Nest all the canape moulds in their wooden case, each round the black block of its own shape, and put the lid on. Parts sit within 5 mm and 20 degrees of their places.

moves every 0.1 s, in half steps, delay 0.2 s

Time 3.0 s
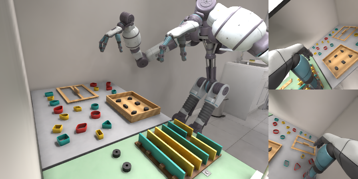C520 R460525531500600499410500457119t521486652i530630654m506630655e521551613 L548519431501600500590499543119t522514652i530370654m506370654e661517390

hold
B502502501
B507506504
B514511508
B521517512
B527523516
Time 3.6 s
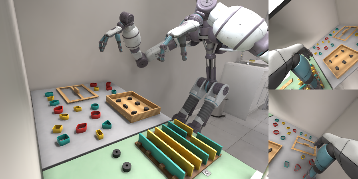C520 R459524526500600499410500456119t521486652i530630654m506630655e519551608 L549518427500600500590500544119t522514652i530370654m506370654e661517387

B532528519
B536531522
B539534524
B542536525
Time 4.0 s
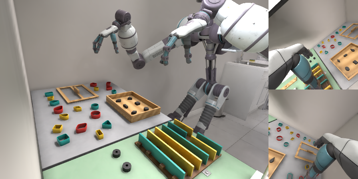C520 R454525499500600499413500451119t521486652i530630654m506630655e510551585 L549519405501600500587500549119t522514652i530370654m506370654e663517372

B543537526
B543537526
B542537526
B540535524
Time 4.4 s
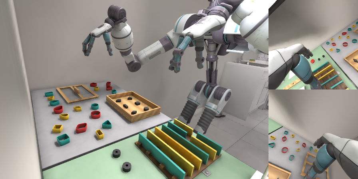C520 R450525461500600500417500445119t521486652i530630654m506630655e499551551 L551519375501600500583499556119t522514652i530370654m506370654e668517351

B536531522
B532527519
B527523516
B521518513
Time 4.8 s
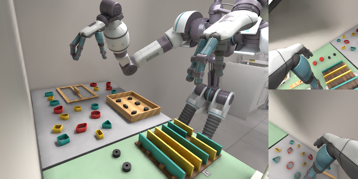C520 R449525428500600500421500439119t521486652i530630654m506630655e491551522 L556520349501600501579499561119t522514652i530370654m506370654e674517333

B514512509
B508506505
hold
hold
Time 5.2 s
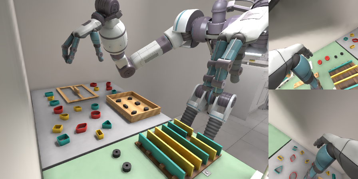C520 R449525414500600500422500437119t521486652i530630654m506630655e489551509 L558520337501600501577499563119t522514652i530370654m506370654e677517326

hold
hold
hold
R500502498
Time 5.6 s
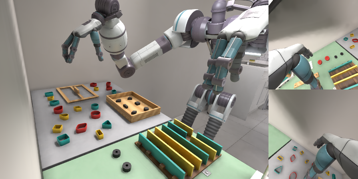C520 R449525415500600499422500437119t521486652i530630654m506630655e489551509 L558519339501600500577500563119t522514652i530370654m506370654e677517326

R500504500 L500504500
R500504502e510492511 Le511488506
R500504500e519482515 L500502502e516478512
R500500500500500500500e523474521 L500500500e521468515
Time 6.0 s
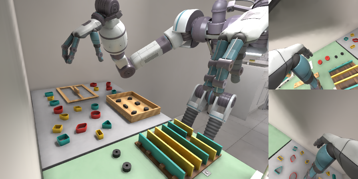C520 R449525414500600500422500437119t521486652i530630654m506630655e489551509 L558520338501600500577499563119t522514652i530370654m506370654e677517326

Re528476522 Le523470517
R500504500e526472522 L500504498e521468517
R498500500e525472520 L500500498e519470517
R500502500e521476517 L500500502e514474514
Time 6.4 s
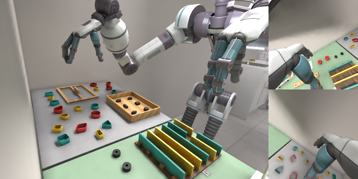C520 R449525414501600500422500437119t521486652i530630654m506630655e494545514 L558519338501600500577500563119t522514652i530370654m506370654e682510329

R500498500e516482512 L500498500e510480511
Re509492507 L500500500e505490505
R500500500
hold
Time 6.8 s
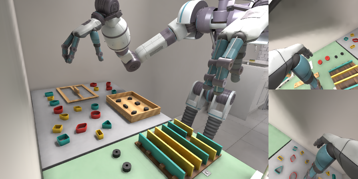C520 R449524415501600500422500437119t521486652i530630654m506630655e497541516 L558519338501600500577499563119t522514652i530370654m506370654e684506332

hold
hold
hold
hold
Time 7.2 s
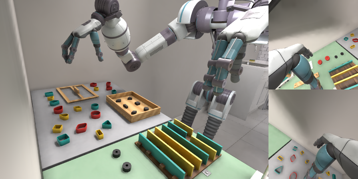C520 R449525415501600500422500437119t521486652i530630654m506630655e497541516 L558519338501600500577499563119t522514652i530370654m506370654e684505332

Ri501500500m501500500
Ri503500500m502500500
Rm503500500
Ri503501500
hold
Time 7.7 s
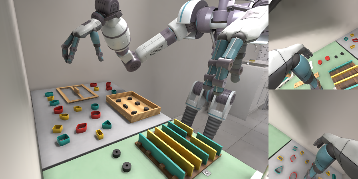C520 R449525415501600500422500437119t521486652i531629654m507630655e497541516 L558519338501600500577499563119t522514652i530370654m506370654e684505332

hold
hold
R496500503i500497501 L500500500
R484500517500498500500t500503501i500494501m500496500
R469500535500494500500t500507501i500491501m500493500
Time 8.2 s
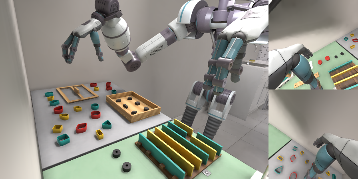C520 R449525415501600500422500437119t521486652i534630654m509630655e497541517 L558519338501600500577499563119t522514652i530370654m506370654e684505332

R452500556498492500500t500510501i500490500m500490500
R442506570498490500500t500511501i500490500m500489500
R444532567500490500500t500510500i500490500m500489500
R454564554500490500500t500511500i500489500m500489500
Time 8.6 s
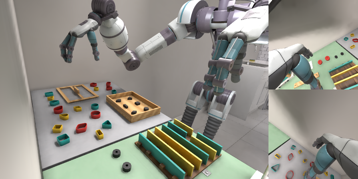C520 R441525423500600499425500433105t522495653i534619655m509622654e496539526 L558519338501600500577499563119t522514652i530370654m506370654e684505332

R467586537500488500500t500511500i500489500m500489500
R478594526500488502500t500511500i500489500m500489500
R486600516500490502500t500511500i500489500m500489500
R490604512500490500500t500510500i500489500m500489500
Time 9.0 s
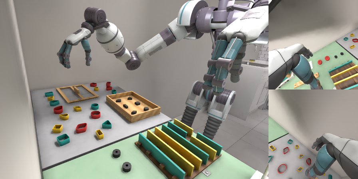C520 R432539434501600500431500427078t522508653i534605655m509608654e501544537 L558519338501600500577499563119t522514652i530370654m506370654e684505332

R493604507500490500500t500509500i500489500m500489500
R495604507500490500500t500509500i500495500m500489500
R496602503498488500500t500509500i500495500m500495500
R498594502498488502500t500503500i500497500m500495500
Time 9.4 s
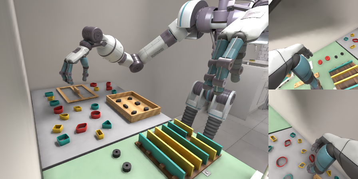C520 R430561436500600500437500422053t521520653i534592655m509594655e507550543 L558519338500600500577499563119t522514652i530370654m506370654e684505332

R500580502500492502500t500503500
R500560502500494500500i500498500m500498500
R500532500t500507499i500496499m500496499
R500512500t500502500i500500499m501500500
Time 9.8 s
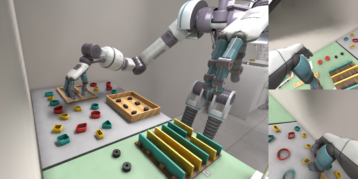C520 R429580437500600500443500418042t522526654i534588655m509588655e511554545 L558519338501600500577499563119t522514652i530370654m506370654e684505332

Ri500501500m500501500
hold
Rm500501500
hold
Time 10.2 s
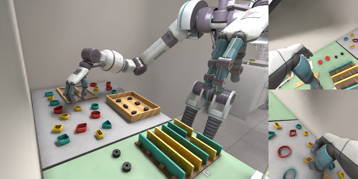C520 R429583437500600500444500417039t521528653i534588655m509588654e512554545 L558519338501600500577499563119t522514652i530370654m506370654e684505332

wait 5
R496512503
R492524503500502500500
R492532501
R492530499
R496526499
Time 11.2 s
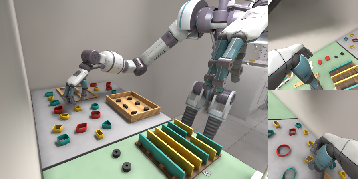C520 R428587437500600500443500418039t521528653i534588655m509588654e513555545 L558519338501600500577499563119t522514652i530370654m506370654e684505332

R500524500t500503500i500498500m500499500
R500524502t500506500i500495500m500495500
R500522500i500495500m500492500
R500516500t500505500i500495500m500495500
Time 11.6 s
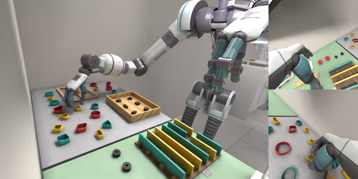C520 R428592437500600500443500418037t521529653i534587655m509588654e514556544 L558519338501600500577499563119t522514652i530370654m506370654e684505332

R500512500t500505500i500495500m500495500
Rt500500499i500499500m500499500
Rt500504499i500498500m500498500
Rt500507498i499497499m500497499
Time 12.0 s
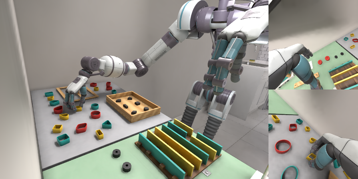C520 R428595437500600500443500418025t522535654i534581655m509580655e515557544 L558519338501600500577499563119t522514652i530370654m506370654e684505332

Rt501509498i499496499m500496499
hold
Rt501508498i500496499m500495498
R500496500
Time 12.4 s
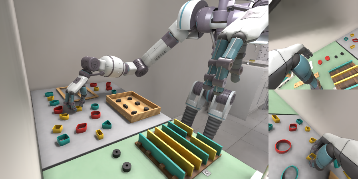C520 R428595437500600500443500418023t522537653i533580655m509580654e515557544 L558519338501600500577499563119t522514652i530370654m506370654e684505332

R500476500
R504452499
R522432499500490500500
R546426499500480500500
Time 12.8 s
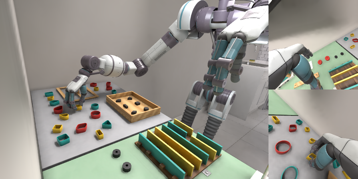C520 R428592437500600500443500418023t522537653i534580655m509579654e514556544 L558519338501600500577499563119t522514652i530370654m506370654e684506332

R574444497500476500500
R596468495500476500500
R609490495500476498500e527514530
R609496495500476498500
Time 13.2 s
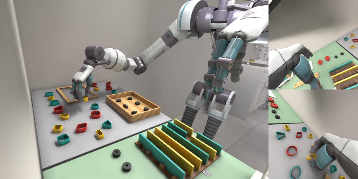C520 R442579437499600500457499410023t522537653i534580655m509579654e514554551 L558519338501600500577499563119t522514652i530370654m506370654e684505332

R610502493502474498500
R611502495502474498500
R610502493500476498500
R610502493500476498500
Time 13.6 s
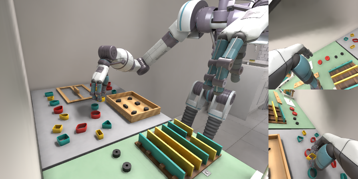C520 R465578436499600500474500404023t522537653i534580655m510579654e519556558 L558519338501600500577499563119t522514652i530370654m506370654e684505332

R611500495500474498500
R609500495499474496500e522512515
R605504496499476496500
R598508495500478498500
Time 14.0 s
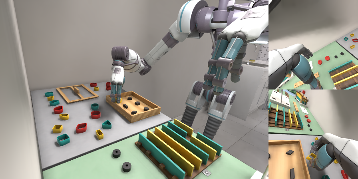C520 R486578435499600499489499401023t522537653i534580655m510579654e523558562 L558519338501600500577499563119t522514652i530370654m506370654e684505332

R576512494500482498500
R550518496502486498500
R526516498
R508510499
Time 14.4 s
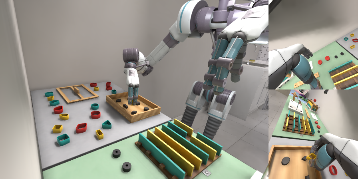C520 R505581434499600500505500400023t522537653i534580655m510579654e527560564 L558519338501600500577499563119t522514652i530370654m506370654e684505332

R500506500
hold
hold
R500500500
